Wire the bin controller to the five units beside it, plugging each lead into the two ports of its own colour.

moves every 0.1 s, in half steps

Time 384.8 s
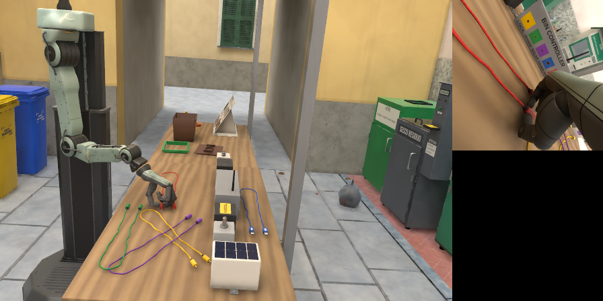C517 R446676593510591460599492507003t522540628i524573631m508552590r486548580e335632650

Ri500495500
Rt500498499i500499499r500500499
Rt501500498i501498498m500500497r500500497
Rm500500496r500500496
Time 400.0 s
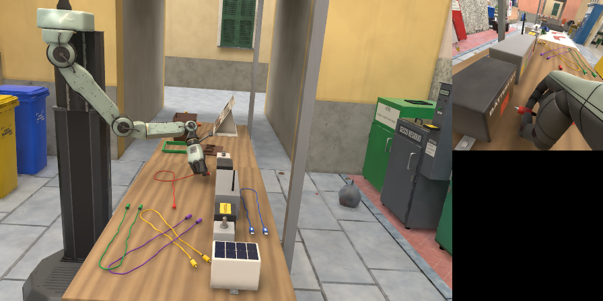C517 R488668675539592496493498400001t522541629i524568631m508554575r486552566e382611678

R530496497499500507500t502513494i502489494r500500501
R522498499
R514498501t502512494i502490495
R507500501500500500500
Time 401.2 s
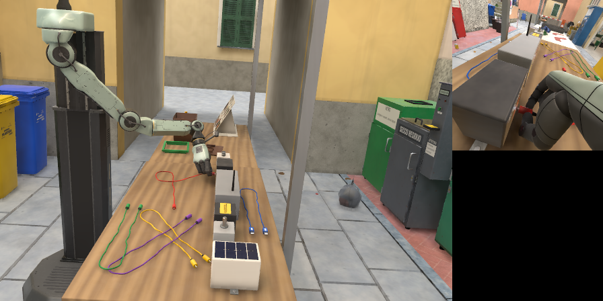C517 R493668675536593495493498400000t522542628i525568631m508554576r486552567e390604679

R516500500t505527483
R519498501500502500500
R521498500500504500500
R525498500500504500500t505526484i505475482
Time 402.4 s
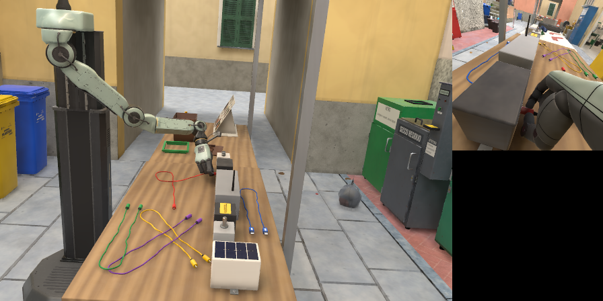C517 R495667675536593494489497401000t519542628i525568631m508554576r486552567e395599681

R494488501t500500499i500499500
R490478498501498502500t500499500i500501500
R482468487500492504500
R474462473499486507500t500499499i500501499
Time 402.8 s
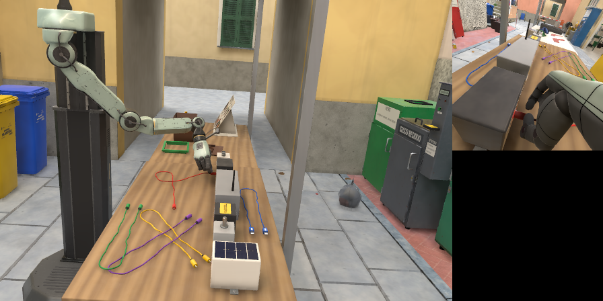C517 R492662673534594495494497400001t519541628i525569631m508554576r486552567e390604679

R471470459498480510500t501497500i500505500m500499504r500498504
R471486436499468514500t502494500i499508499m500498508r500497507
R467498422496460518500t502495501i499506500m500498509r500497508
R466500419494454519500t502498501m500500507r500499507
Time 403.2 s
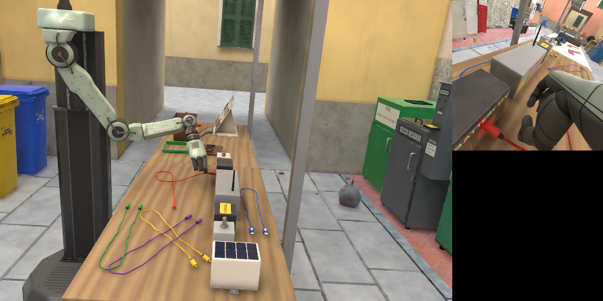C517 R485659659523597501520496402009t521536628i524576631m508552585r486549575e380615670

R467498420492452520500m500501505r500499505
R469498421489450522500t501500500m500501504r500500503
R471500425486448521500r500500502
R470502427485448519500
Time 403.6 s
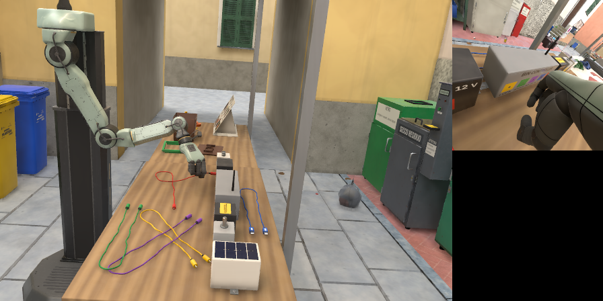C517 R478659642507600499557495418010t522536629i524577631m508553589r486549579e370621660

R470500427484448517500
R471498429482448517500
R471500429478448514500
R471500429479448511500
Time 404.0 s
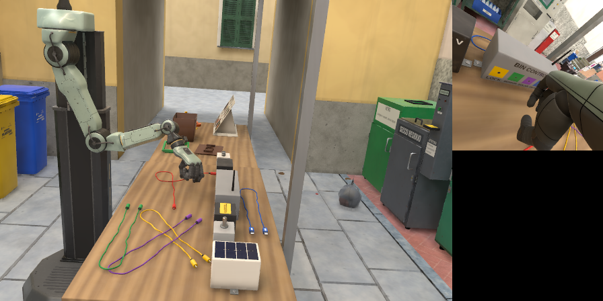C517 R471659625498599485585494448010t522536629i524577631m508553589r486549579e362625653

R470500427478448510500
R470500427477452508500
R468500427478454505500
R468500424480456501500
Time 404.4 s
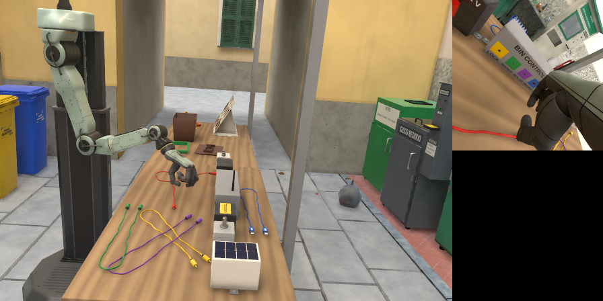C517 R464659608502595469598493484010t522536629i524577631m508553589r486549579e354628648

R467504422482460500500
R468508424482464500500
R477524449488476499500
R490538478496490500500
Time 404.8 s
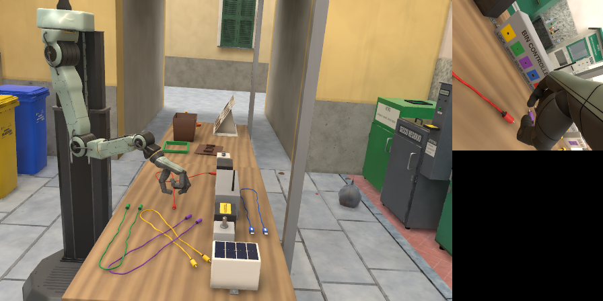C517 R459662594510592461599492507010t522536629i524577631m508553589r486549579e347629645

R498528496
R499510503498500501500
hold
hold
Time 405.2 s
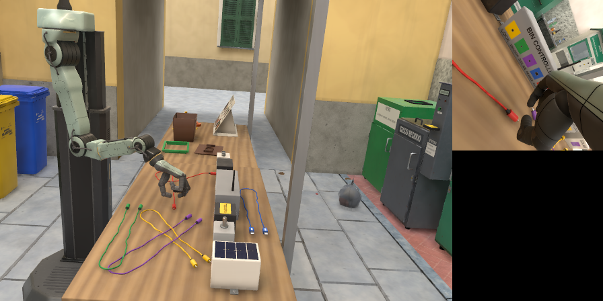C517 R459665594510591460599493508010t522536629i524577631m508553589r486549579e347629645

R500518500
R499536503
R499544503
R499542503499498498500
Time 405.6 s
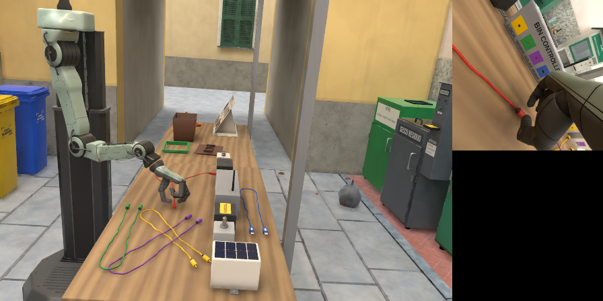C517 R459672594510591460599493508010t522536629i524577631m508553589r486549579e346630646

R498534501
R498522501
R500510500
hold
hold
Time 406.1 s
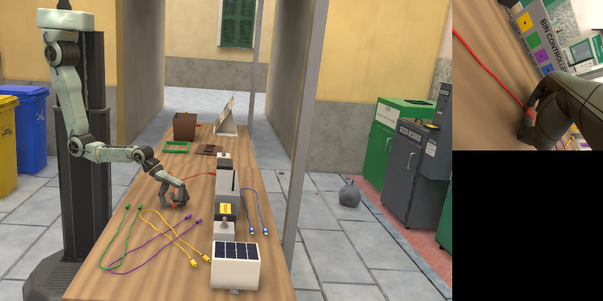C517 R459676595511591460599492508009t522536628i524577631m508553589r486549579e345630646

Rt501503501i501496500
Rt501504501i501495500
Ri500495500
Rt500502500i500495500
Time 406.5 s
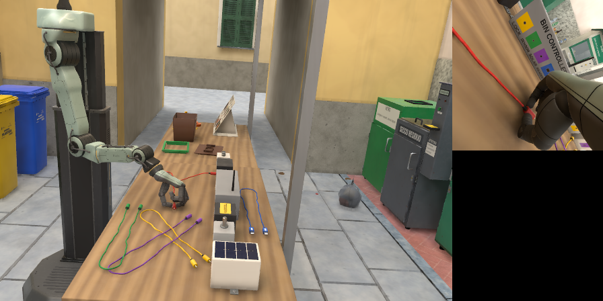C517 R459676595511591460599492508004t522539629i524572631m508553589r486549579e345630646

Ri500495500
Rt500497500i500499500
Rt501500499i501498499m500500499r500500499
Rt501502498i501498498m500500496r500500496
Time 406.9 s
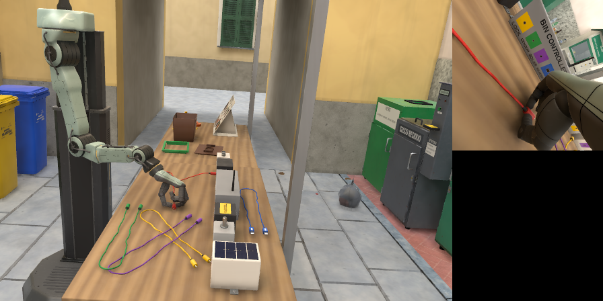C517 R459676594511591460599492508003t522539628i525570630m508553589r486549579e345630646

Rt501502499
Rt500503500i500496499m500500496r500500496
Rm500500496r500500497
Rm500500496r500500497
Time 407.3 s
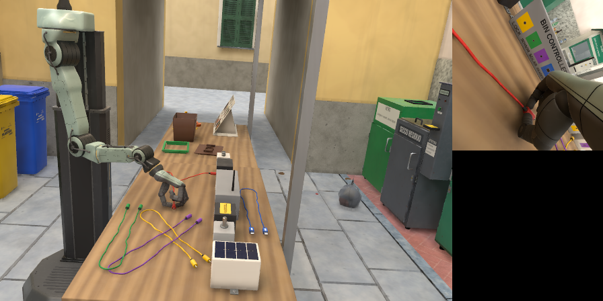C517 R459676595511591460599492508002t522539628i524569630m508553583r486549574e345630646

Rm500500496r500501497
R499492498t501508497i502492496
R499474498t502516493i503485492r500501498
R494458501500492500500t502519490i503482489m500500498r500501498
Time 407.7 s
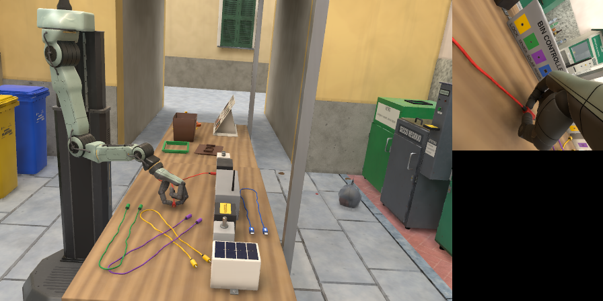C517 R459672594511591460599492509001t522541628i525568631m508553580r486550571e345630646

R482452500500476500500t502514493i502486492m500501497r500501497
R466468500501462502500t502510496i501489494m500500497r500501497
R454494499501454502500t503511495i502487492m500501497r500501498
R452512499500450500500t502515493i503484490
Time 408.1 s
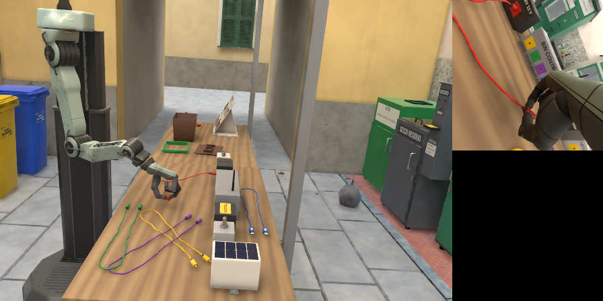C517 R451668595522591465592493538001t522541628i527568631m508554576r486551567e341630645

R458518498500446500500t503517491i503482488
R471520497501444502500t503519490i501481487
R508516494501442502500t504520489i502480486
R542512489501440502500
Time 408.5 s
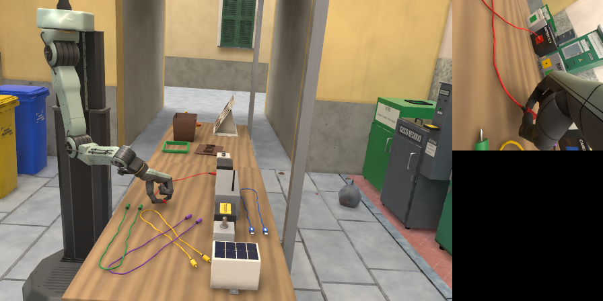C517 R450671595535591477567493574001t522541628i525568631m508554575r486551567e344629639

R553508490501444502500
R552504491501450502500
R545502492503456501500
R544502493503462501500
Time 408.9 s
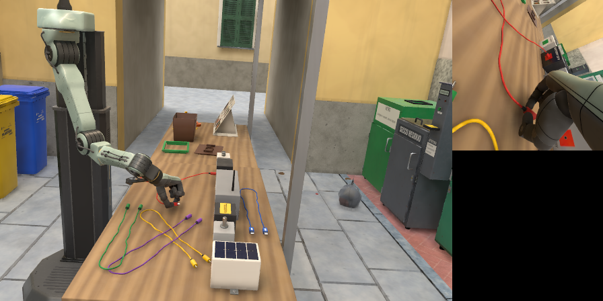C517 R461673593540591492536493593001t522541628i525568631m508554575r486551567e363619624

R542504493501468502500
R536508495500478500500
R529512496500488500500
R519516497498494501500
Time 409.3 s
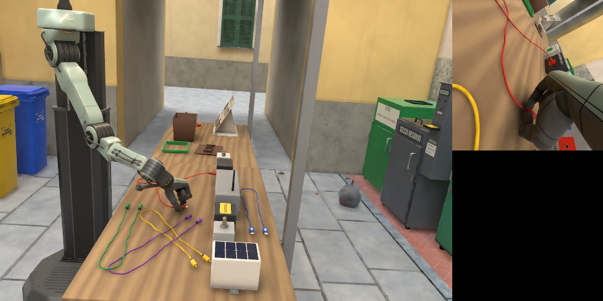C517 R469675592541591498521493597001t522541628i525568631m508554575r486551567e376608615

R511514499
R504508500t504518491i504481488
R500506500t503515493i503485490
Rt503517492i503483489
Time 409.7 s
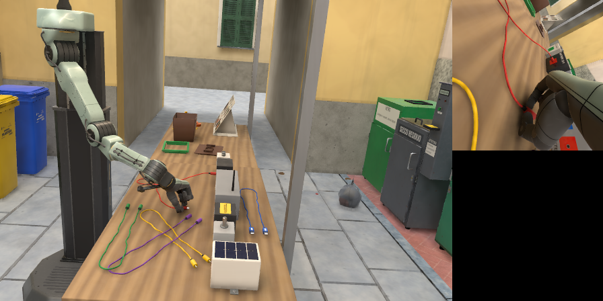C517 R470676592541591498521493598001t522541627i526568630m508554575r486551567e378606614

Rt504519490i504481487
Rt504520489i503480486
hold
Rt503519490i504481487
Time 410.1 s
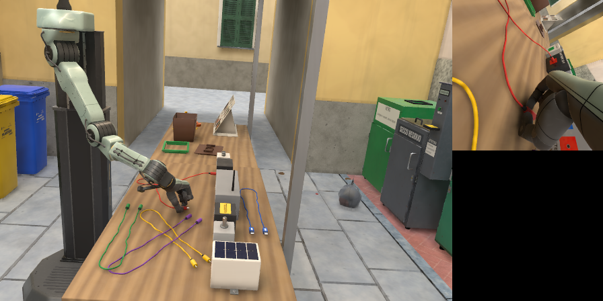C517 R470676592541591498521493598001t522541627i525568630m508554575r486551567e378606614

Rt501509496i502490495
Rt500499500i500499500
Ri500501500
hold
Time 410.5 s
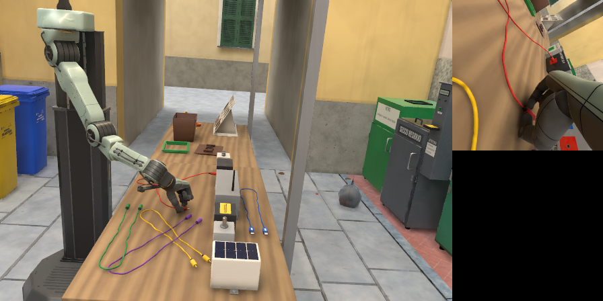C517 R470676592541591498521493598003t522539628i525569630m508554575r486551567e378606614

Rt501500500i500501500
Rt500499500i499502501
Rt500495500i499507501m500500501r500499501
Rt500490501i498513501m500499506r500498506
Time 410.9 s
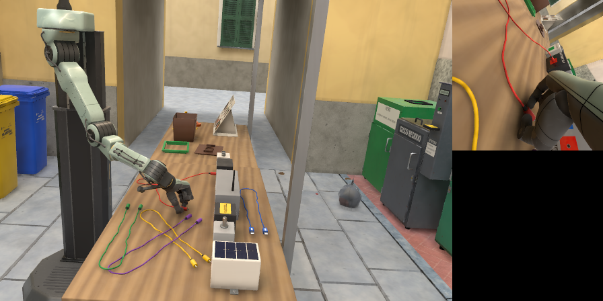C517 R470676592541591498521493598008t522536627i524572630m508554576r486551568e378606614

Rt500486501i498518500m500498509r500497508
Rt501485502i498517500m500498509r500498508
Rt501489501i499507500m500500507r500499506
Rt501493501i500498500m500500505r500500504
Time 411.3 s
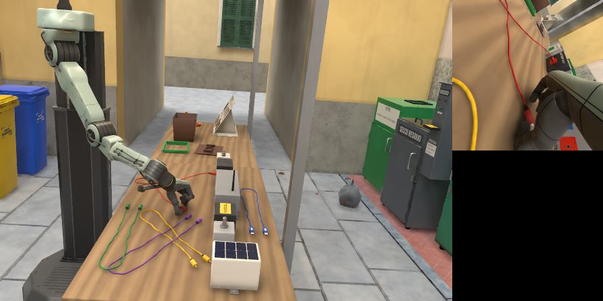C517 R470676592541591497521494598029t521523628i522590630m508552586r487548577e378606614

Rt501496500
Rt502498500i500496500
Rt502499500i500498500
Rt503500500
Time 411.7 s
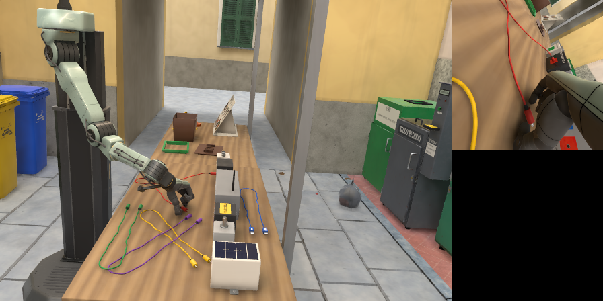C517 R470676592541591497521494598028t522522628i522585630m508552589r486548579e378606614

Rt503501501
Rt503502501
Rt503502501
Rt503502501
hold
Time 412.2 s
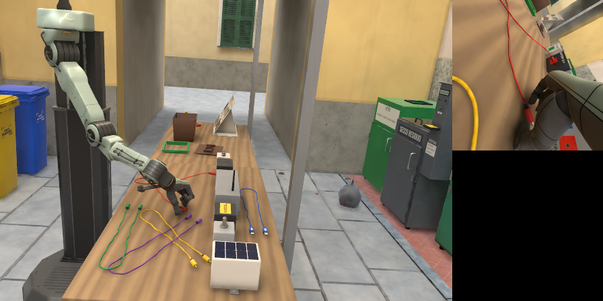C517 R470676592541591497521494598024t523525628i522584630m508552589r486548579e378606614

Rt502501501
hold
Rt501501501
hold
Rt501500501
Rt501500501
Rt500500502
R499500503t500499502
R499490503
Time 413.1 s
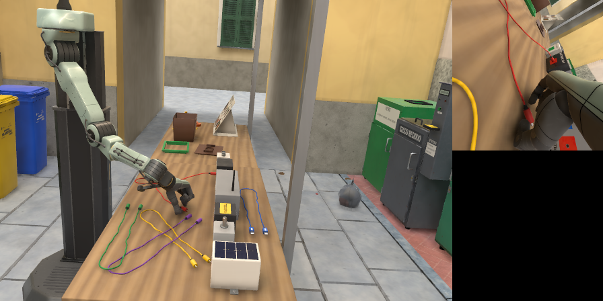C517 R470675592540591497521494598023t523526630i522584630m508552589r486548579e378606614

R501472502
R502454499t500501499
R500450500502500499500
R500456500t499502498
